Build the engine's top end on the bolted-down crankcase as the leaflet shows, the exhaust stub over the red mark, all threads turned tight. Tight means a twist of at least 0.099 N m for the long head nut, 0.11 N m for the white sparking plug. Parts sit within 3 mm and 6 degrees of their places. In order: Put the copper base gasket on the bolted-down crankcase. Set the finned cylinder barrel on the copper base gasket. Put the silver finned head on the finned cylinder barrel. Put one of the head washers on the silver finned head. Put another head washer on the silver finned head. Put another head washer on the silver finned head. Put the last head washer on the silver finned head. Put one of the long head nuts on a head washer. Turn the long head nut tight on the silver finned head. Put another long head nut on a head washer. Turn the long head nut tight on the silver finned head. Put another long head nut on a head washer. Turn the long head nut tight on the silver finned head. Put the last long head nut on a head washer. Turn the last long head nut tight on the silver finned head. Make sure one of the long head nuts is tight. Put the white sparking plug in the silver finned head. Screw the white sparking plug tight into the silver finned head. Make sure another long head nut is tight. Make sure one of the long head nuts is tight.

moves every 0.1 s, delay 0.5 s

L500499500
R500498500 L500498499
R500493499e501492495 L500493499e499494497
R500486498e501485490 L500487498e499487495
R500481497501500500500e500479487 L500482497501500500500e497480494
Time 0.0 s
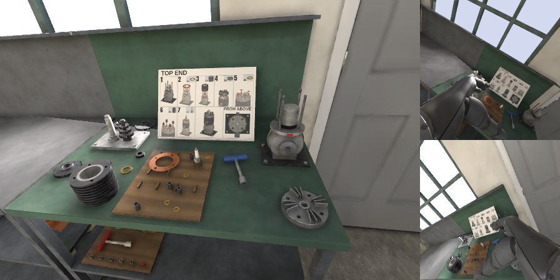C532 R560514293413534536534490593096t515488623i521606624m504606625r487607622l472604602e626570234 L430511296574544552556503417096t515512623i521394624m504394625r487393622l472396602e366548216 E518520

R500479498e499477488 L500479498e497476494
R501474499e498473490 L500474499e497471496
R501473500e498473492 L500473500e497470497
R500475500e497474493 L501474501e497471497
R500477501e498476492 L501477501e497473497
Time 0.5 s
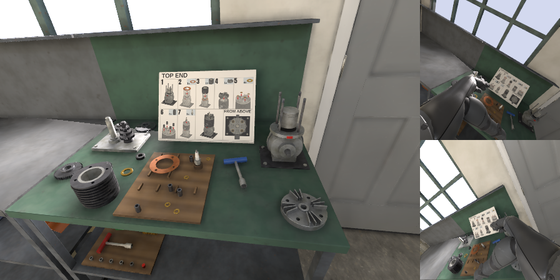C531 R560513294413534536534490593096t515488623i521606624m504606625r487607622l472604602e627569233 L430510297574543552556503417096t515512623i521394624m504394625r487393622l472396602e366548217 E518520

R501478501e498477492 L501478501e497475497
R501480501e498479492 L501480501e497476497
R501479501e498478493 L501479501e497475497
R501478501e498477494 L501478501e497474498
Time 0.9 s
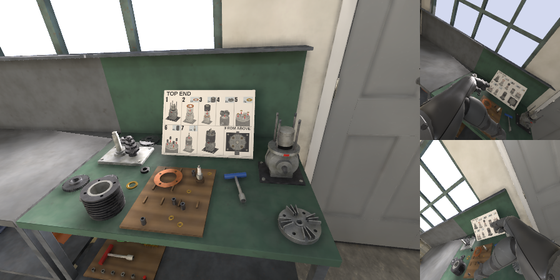C528 R562514299413534536534489593096t515488623i521606624m504606625r487607622l472604602e628570236 L432512303574543552556504417096t515512623i521394624m504394625r487393622l472396602e367548222 E518520

R501479501e498478493 L501478501e498475498
R501479502e498477494 L501478502e498475498
R501480502e498478494 L501479502e498476498
R501479502e498478495 L501479502e498476498
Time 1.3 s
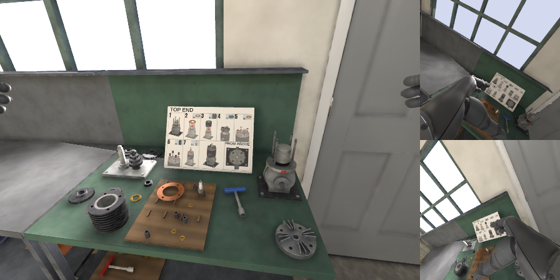C526 R564516305413534536535489593096t515488623i521606624m504606625r487607622l472604602e629570238 L434513309574543552556504417096t515512623i521394624m504394625r487393622l472396602e367548227 E518520

R501479502e499477495 L501478502e498475499
R502479502e499477495 L501478502e499475499
R502480502e499478496 L501479502e499476499
R501479502e499477497 L501478502e499476500
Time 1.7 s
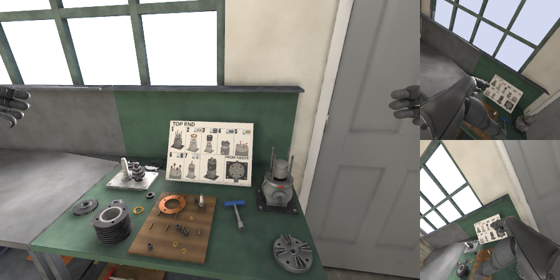C524 R566518310413534536535490593096t515488623i521606624m504606625r487607622l472604602e630572241 L436515314574543552555504417096t515512623i521394624m504394625r487393622l472396602e368548231 E518520

R501480502e499478497 L501480502e499477500
R501479502e499477497 L501478502499500500500e499476499
R501480502e500478496 L501480502e499477499
R501481502e500479496 L501480501e499478499
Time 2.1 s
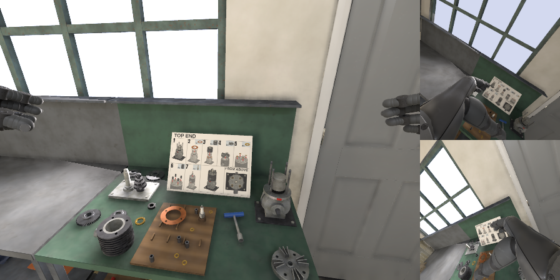C522 R567519314413534536535490593096t515488623i521606624m504606625r487607622l472604602e630572242 L437516318574543551555504417096t515512623i521394624m504394625r487393622l472396602e368547234 E518520

R502483501e500480495 L502483501e499479497
R501486501499500500500e501483495 L501486502e500482496
R501492501e501489496 L501491502e500489497
Re501496498 L501496501
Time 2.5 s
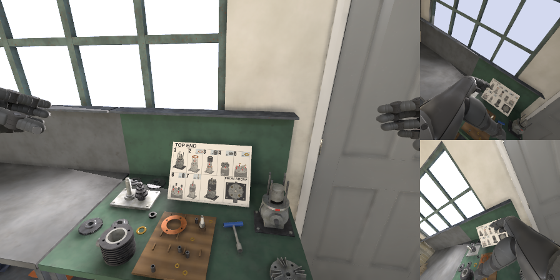C521 R568520317413534536535489593096t515488623i521606624m504606625r487607622l472604602e631572243 L438517321574543551555504417096t515512623i521394624m504394625r487393622l472396602e369547237 E518520

R501499501
hold
hold
hold
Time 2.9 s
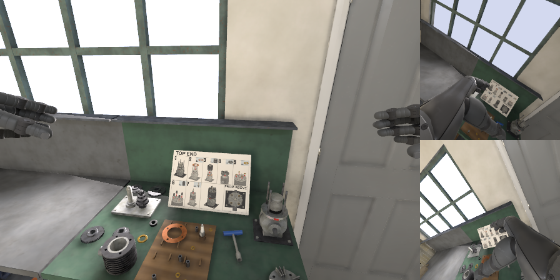C521 R568522318413534536535490593096t515488623i521606624m504606625r487607622l472604602e631573243 L439519322574544551555503417096t515512623i521394624m504394625r487393622l472396602e369548237 E518520

B501501501
B505504509
B512509521
B520515534
B527521545
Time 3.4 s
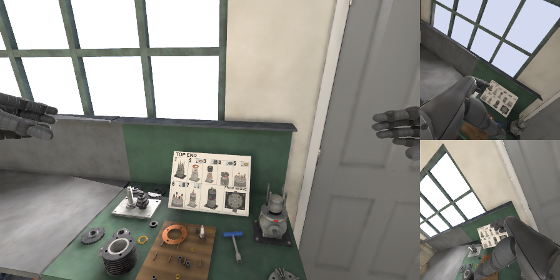C521 R568523318413534536535490593096t515488623i521606624m504606625r487607622l472604602e631573242 L439519322574544551555503417096t515512623i521394624m504394625r487393622l472396602e369548237 E518520

B532527556
B537531564
B540534570
B542536574
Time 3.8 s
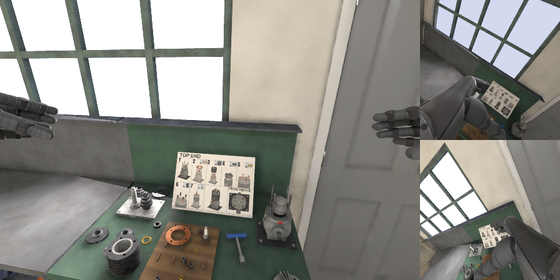C520 R568522319413534536535490593096t515488623i521606624m504606625r487607622l472604602e631573244 L439519323574543551555504417096t515512623i521394624m504394625r487393622l472396602e368548239 E518520

B542536575
B541535574
B539533570
B537531565
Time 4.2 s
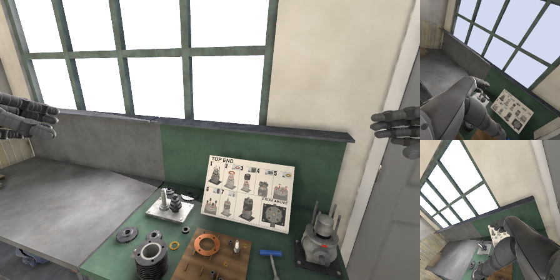C520 R568523319413534536535491593096t515488623i521606624m504606625r487607622l472604602e629573249 L438519323574544551555503417096t515512623i521394624m504394625r487393622l472396602e367548237 E518520

B533527558
B527522547
B521517535
B514511523
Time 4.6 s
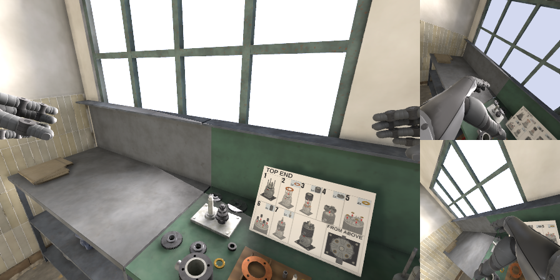C521 R568523318413534536535490593096t515488623i521606624m504606625r487607622l472604602e631573242 L439519322574544551555503417096t515512623i521394624m504394625r487393622l472396602e369548236 E518520

B506505511
hold
hold
hold
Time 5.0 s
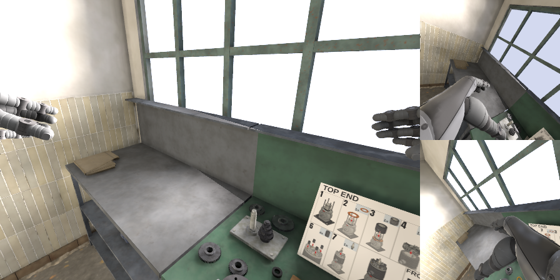C521 R568523318413535536535491593096t515488623i521606624m504606625r487607622l472604602e632573241 L439519322574544551555503417096t515512623i521394624m504394625r487393622l472396602e369548235 E518520

hold
hold
hold
hold
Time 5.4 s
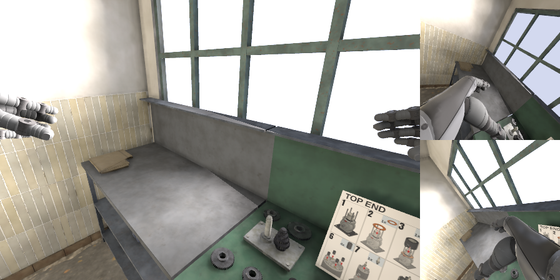C521 R569523318413535536535491593096t515488623i521606624m504606625r487607622l472604602e632573241 L439519322574544551555503417096t515512623i521394624m504394625r487393622l472396602e369547236 E518520

hold
hold
E487506
E461519
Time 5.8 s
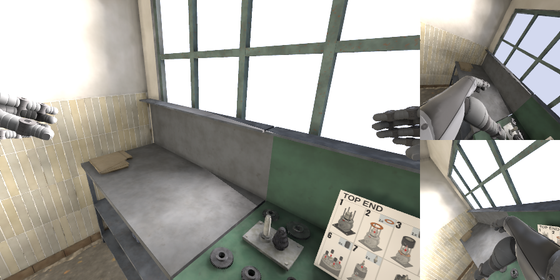C521 R568522318413534536535490593096t515488623i521606624m504606625r487607622l472604602e631573243 L439519322574544551555503417096t515512623i521394624m504394625r487393622l472396602e369548237 E518520

E427536
E396551
E376560
E370563
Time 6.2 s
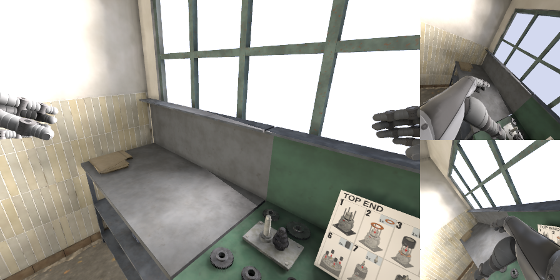C521 R568522318413534536535490593096t515488623i521606624m504606625r487607622l472604602e631573243 L439519322574543551555503417096t515512623i521394624m504394625r487393622l472396602e369548237 E518520

E379559
E403548
E438530
hold
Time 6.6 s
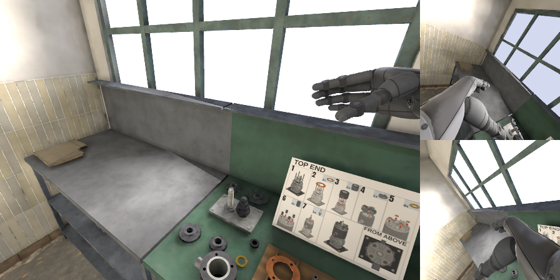C528 R543520333407534513510490599096t515488623i521606624m504606625r487607622l472604602e623570275 L416516304559544568575503433096t515512623i521394624m504394625r487393622l472396602e371545204 E503528

hold
hold
hold
hold
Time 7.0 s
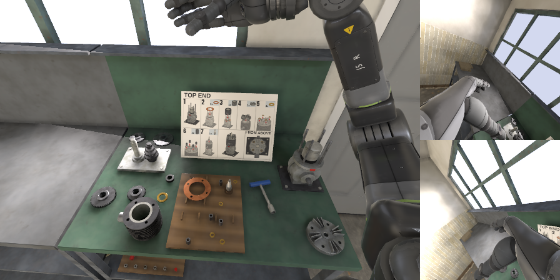C542 R483514342413534464459490591096t515488623i521606624m504606625r487607622l472604602e582564333 L389510254516544589598503480096t515512623i521394624m504394625r487393622l472396602e400539144 E473542

hold
hold
Ri499500500m500496500
Ri497500500m500476497r500484501l500495502
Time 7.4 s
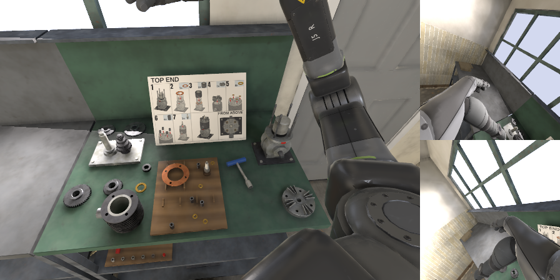C545 R471513340418534455449490586096t515488623i521606624m504606625r487607622l472604602e570563342 L387509242507544590600503491096t515512623i521394624m504394625r487393622l472396602e410538134 E466545

Ri496500500m501450480r500456492l502471507
Ri495500500m502446456r502439465l506443491
Rm502468457r503454448l507443463
Rm501489475r502481459l504470455
Rl500494469
Rm500499496l500500491
Rm500500496r500501496l501500496
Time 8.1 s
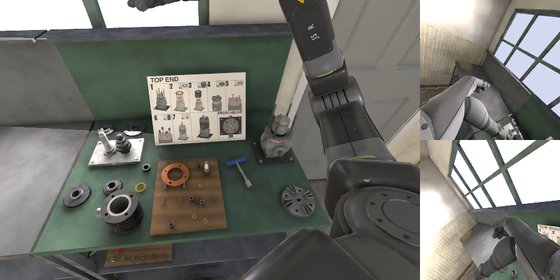C545 R471513340418534455449490586082t515488623i518605624m505565613r487572618l473583609e570563342 L387509242507544590600503491096t515512623i521394624m504394625r487393622l472396602e410538134 E466545

hold
Rr500500498
Rl500500499
hold
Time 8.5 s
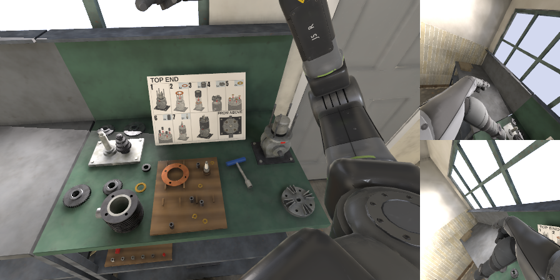C545 R471513340418534455449490586072t515488623i515605624m506544578r490540569l478539563e570563342 L387509242507544590600503491096t515512623i521394624m504394625r487393622l472396602e410538134 E466545

hold
R499500500499499500500
R498499498497498501500
R496498494494495503500e499502500
R494496490491492505500e499503500
R493495488488490507500e500504499
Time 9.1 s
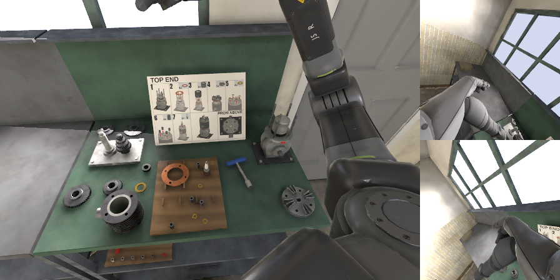C545 R471513340418534455449490586072t515488623i515605624m506544574r490540566l479539560e570563342 L387509242507544590600503491096t515512623i521394624m504394625r487393622l472396602e410538134 E466545

R492492486484488509500e497505500
R493488485479487510500e497506500
R494485487475486511500e497508500
R496480491471485513500e498508499
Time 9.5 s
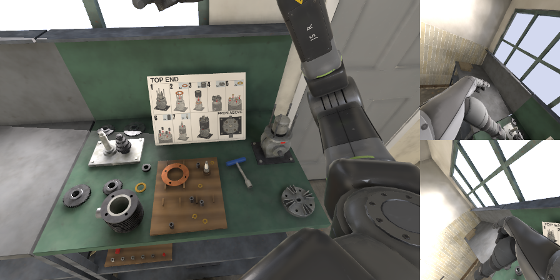C545 R470512338419529449445494583072t515488623i515605624m506544574r490540566l479539560e570564342 L387509242507544590600503491096t515512623i521394624m504394625r487393622l472396602e410538134 E466545

R498478498467485514500e497510499
R500476507463485515500e496511499
R501477519458486515500e495513499
R502479532454489514500e496513498
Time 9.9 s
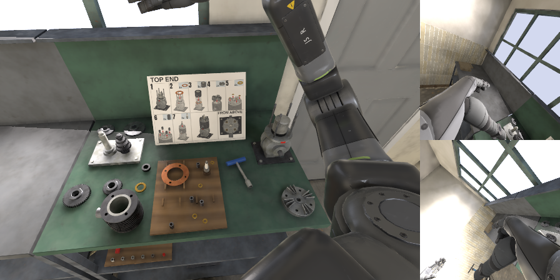C545 R468507331427504431432506573072t515488623i515605624m506544574r490540566l479539560e569566342 L387509242507544590600503491096t515512623i521394624m504394625r487393622l472396602e410538134 E466545

R501487544451490513500e498514497
R500496556448492512500e497513497
R497509566446494510500e496514497
R494523571446496507500e496513497
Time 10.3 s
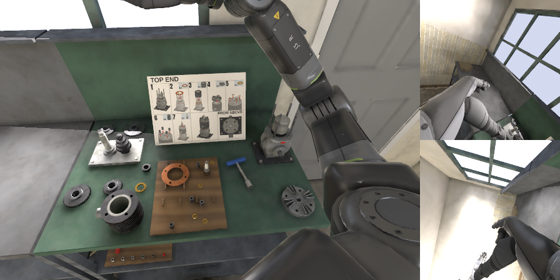C545 R468496331447455428415520549072t515488623i515605624m506544574r490540566l479539560e567569342 L387509242507543590600503491096t515512623i521394624m504394625r487393622l472396602e410538134 E466545

R491540573446498505500
R489555571445499503500e497513496
R487569564446500500500e498513496
R487578553448501498500e498510497
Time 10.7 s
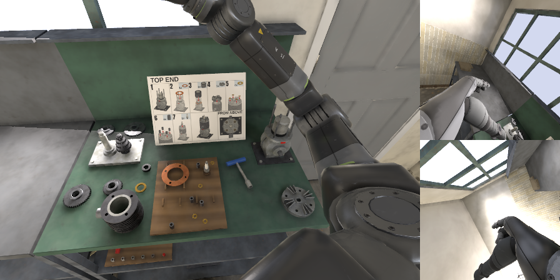C545 R469490352467410473406529519072t515488623i515605624m506544574r490540566l479539560e566575341 L387510242507544590600503491096t515512623i521394624m504394625r487393622l472396602e410538134 E466545

R488585541451501496500e498511496
R490586528454501495500e498510496
R491585517458501493500e498509497
R493579508462501492500e498508497
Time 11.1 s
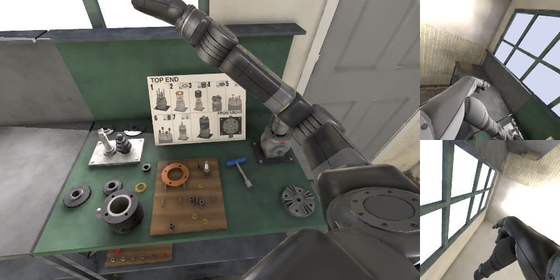C545 R465508384473414544404527493072t515488623i515605624m506544574r490540566l479539560e564580339 L387510242507544590600503491096t515512623i521394624m504394625r487393622l472396602e410538134 E466545

R495572500466501493500e498507497
R498561494471501493500e499505497
R499551492476500494500e499504498
R500539492481500495500e499503499
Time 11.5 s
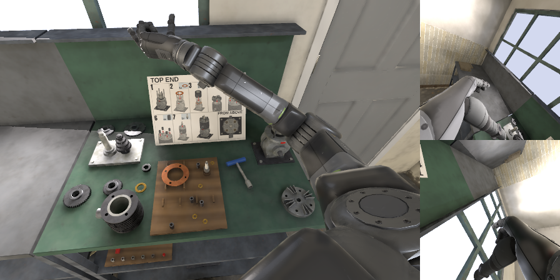C545 R460545401470463588405522477072t515488623i515605624m506544574r490540566l479539560e564585338 L387510242507544590600503491096t515512623i521394624m504394625r487393622l472396602e410538134 E466545

R500528493486500496500e499503499
R501515496492500498500
R501505499497500499500
hold
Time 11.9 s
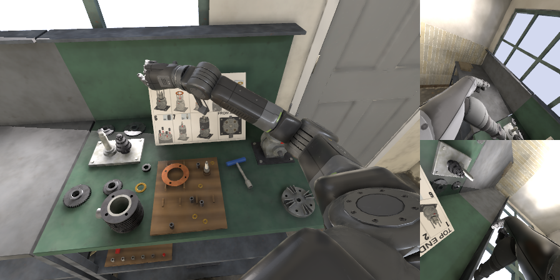C545 R458576401470509595407519468072t515488623i515605624m506544574r490540566l479539560e563588336 L387510242507544590600503491096t515512623i521394624m504394625r487393622l472396602e410538134 E466545

hold
hold
R500500501
hold
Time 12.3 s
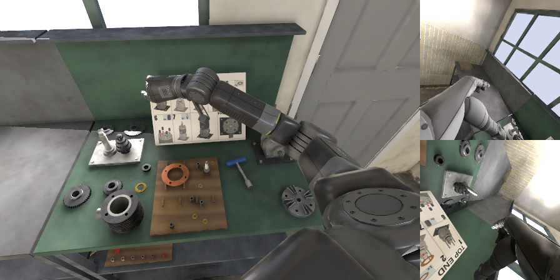C545 R458587398470526592408518465072t515488623i515605624m506544574r490540566l479539560e563590336 L387510242507544590600503491096t515512623i521394624m504394625r487393622l472396602e410538134 E466545

R500500501
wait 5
R500502500499500500500
R501513496494500498500
R502533488484500495500
R503554476473499491500e498507497
R506570461464498488500e497511495
R511576445459497485500e498512494
R516573432456496483500e498512493
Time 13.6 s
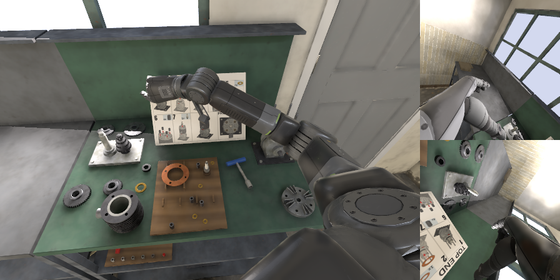C545 R458587398470527592408518465072t515488623i515605624m506544574r490540566l479539560e563590336 L387510242507544590600503491096t515512623i521394624m504394625r487393622l472396602e410538134 E466545

R520561426455494482500e497512493
R521545428459493483500
R521530436465492485500
R517518451473494489500
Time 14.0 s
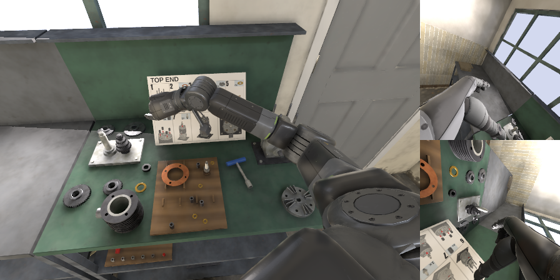C545 R460608388474559577410515458072t515488623i515605624m506544574r490540566l479539560e562592334 L387509242507544590600503491096t515512623i521394624m504394625r487393622l472396602e410538134 E466545

R511508470483496493500
R505503488492498496500
R502500498
hold
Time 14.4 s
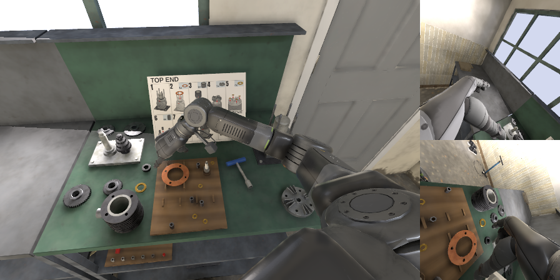C545 R468635357490596527417507444072t515488623i515605624m506544574r490540566l479539560e562597332 L387510242507544590600503491096t515512623i521394624m504394625r487393622l472396602e410538134 E466545

hold
hold
R500500501
hold
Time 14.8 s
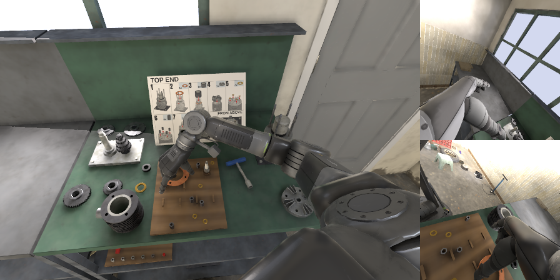C545 R473641341500600500421500438072t515488623i515605624m506544574r490540566l479539560e561599330 L387510242507543590600503491096t515512623i521394624m504394625r487393622l472396602e410538134 E466545

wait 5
R492503510t500504501i500490502
R483508519t500510501i500484501
R477516525t500511501i500485496
R475523528t500511500i500488490
R475529528501500501500t500510495i501489484
R477530525t500512487i501489487
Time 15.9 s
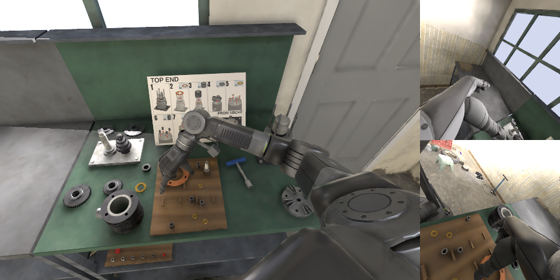C545 R473641341500600500421500438072t515488623i515605624m506544574r490540566l479539560e561599330 L387510242507543590600503491096t515512623i521394624m504394625r487393622l472396602e410538134 E466545

R482525520t501512483i501495493
R488518514t500510487i500497498
R494510508t499501500i500496499
Rt500508502i502488497m500500498r500501498l500500498
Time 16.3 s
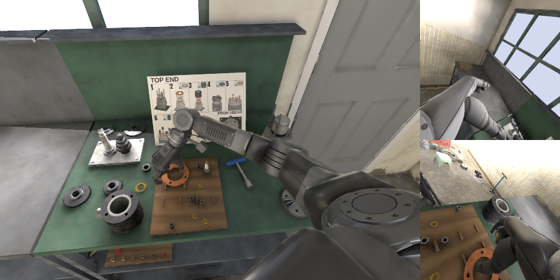C545 R464648351500600499421500438047t515502624i515583618m506544574r490540566l479539560e549600332 L387510242507544590600503491096t515512623i521394624m504394625r487393622l472396602e410538134 E466545

Rt500504498i500499500m501500500r500500499l501500500
Rt501512493i501495498m500500498r500500498l501500499
Rt502518491i502489495m500500497r500500497l501500497
Rt500497500i499504502m500500501r500500501l500500501
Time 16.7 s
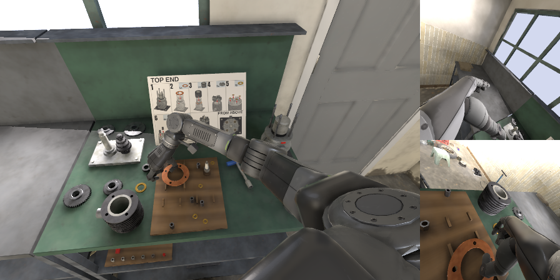C545 R457658359500600500421500438028t516517607i516575607m506544574r490540566l479539560e535600331 L387510242507544590600503491096t515512623i521394624m504394625r487393622l472396602e410538134 E466545

Rt500491502m500500502l500500502
R501501500i498510503l500500502
R502503498m500500501
R503504497
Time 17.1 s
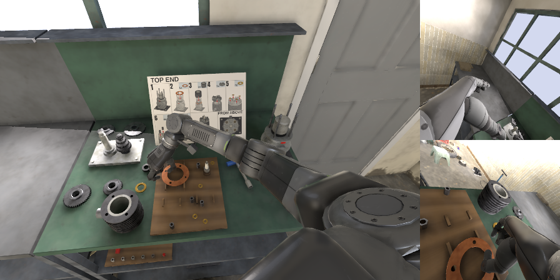C545 R457658359500600500421500438015t516526605i518567605m506544572r490540565l479539559e534600331 L387510242507544590600503491096t515512623i521394624m504394625r487393622l472396602e410538134 E466545

R503504497
R502504498
R501504499
R500505500
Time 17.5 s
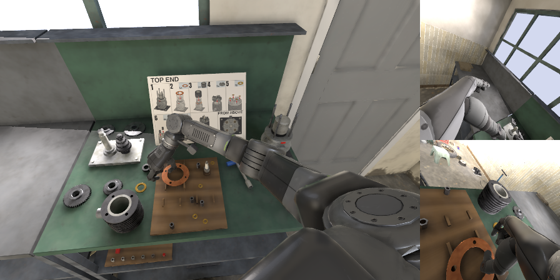C545 R457658359500600500421500438022t517521606i517573608m506544573r490540566l479539559e534600331 L387510242507544590600503491096t515512623i521394624m504394625r487393622l472396602e410538134 E466545

R500505500
R501505500
R501505500
R501505501
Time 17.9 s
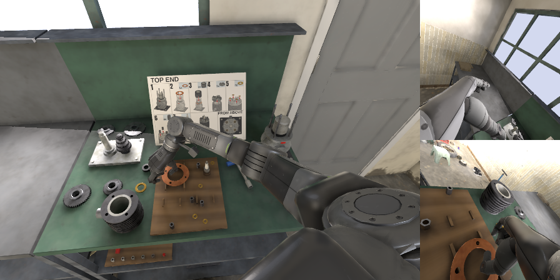C545 R458660358500600500421500438023t517521606i517573607m506544574r490540566l479539559e535601330 L387510242507544590600503491096t515512623i521394624m504394625r487393622l472396602e410538134 E466545

R501505501
R501505501
R500505500
R500506500
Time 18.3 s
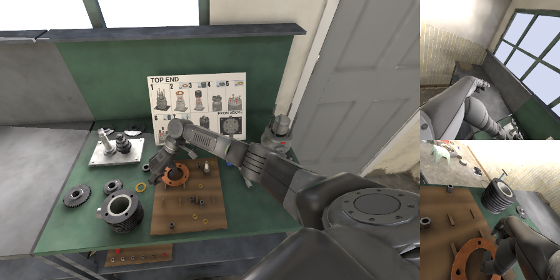C545 R458662357500600500421500438023t517521606i517573607m506544574r490540566l479539559e535602330 L387510242507544590600503491096t515512623i521394624m504394625r487393622l472396602e410538134 E466545

R500506501
R501505501
R501499501
Ri500501501
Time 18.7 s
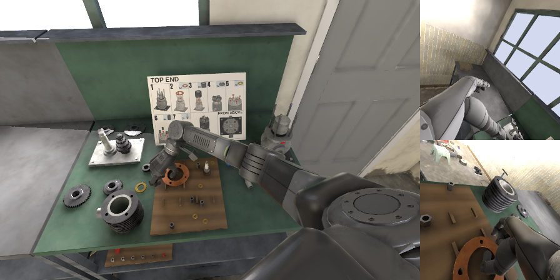C545 R458665357500600500421500438023t517521606i517573607m506544574r490540566l479539559e534602329 L387510242507544590600503491096t515512623i521394624m504394625r487393622l472396602e410538134 E466545

hold
hold
hold
hold
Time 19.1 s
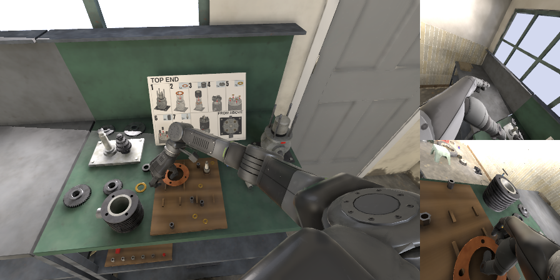C545 R457666357499600500421500438023t517521606i517573607m506544574r490540566l479539559e533603329 L387510242507543590600503491096t515512623i521394624m504394625r487393622l472396602e410538134 E466545

R500498500499500499500
R500496500
hold
hold
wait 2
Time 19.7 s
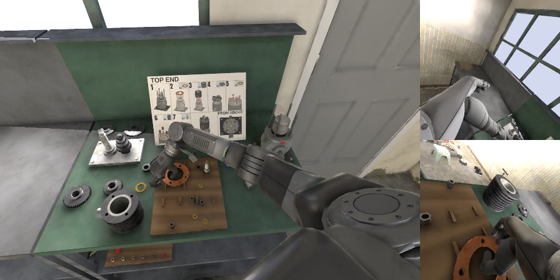C545 R458666357500600500421500438023t517521606i517573607m506544574r490540566l479539559e533603329 L387510242507544590600503491096t515512623i521394624m504394625r487393622l472396602e410538134 E466545

hold
R501499500
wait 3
Rt500505500i500495500
hold
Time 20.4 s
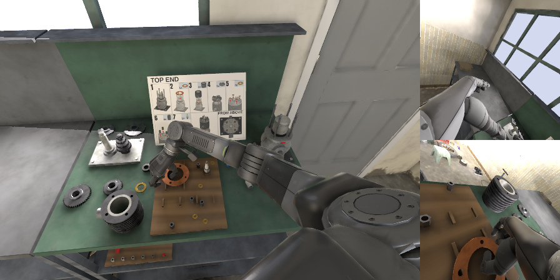C545 R458665357501600500421500438023t517521606i517573608m506544574r490540566l479539559e533602329 L387510242507544590600503491096t515512623i521394624m504394625r487393622l472396602e410538134 E466545

Ri501495500
Ri501495500
Rt501501500i501495500
Rt500502500i500495500
Rt500503500i500495500
Rt500504500i500495500
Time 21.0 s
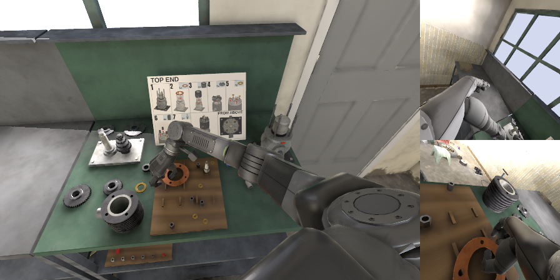C545 R458665357501600500421500438019t517523606i517571608m506544574r490540566l479539559e533602329 L387510242507544590600503491096t515512623i521394624m504394625r487393622l472396602e410538134 E466545

Rt501504500i501495500
Rt501500500i500499500
Rt500502499i500497498m500500499r500500499l500500499
Rt500503498m500500497r500500497l500500498
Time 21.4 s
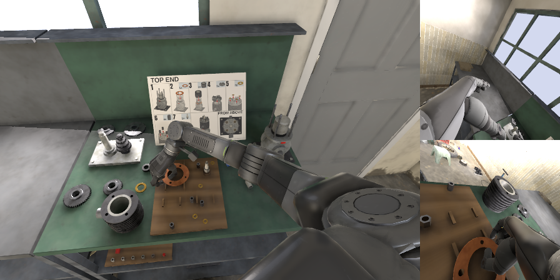C545 R458665357501600500421500438012t517526606i518564608m506544574r490540566l479539559e533602329 L387510242507544590600503491096t515512623i521394624m504394625r487393622l472396602e410538134 E466545

Rt500504498i501495498l501500497
Rm500500497r500500497
Rm500500497l501501498
Rm500500497r500501498
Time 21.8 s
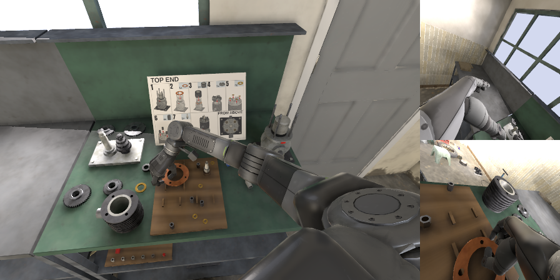C545 R458665357500600500421500438009t517528607i518561608m506544574r490540566l479539559e533602329 L387510242507544590600503491096t515512623i521394624m504394625r487393622l472396602e410538134 E466545

Rl500501499
hold
hold
R500493500
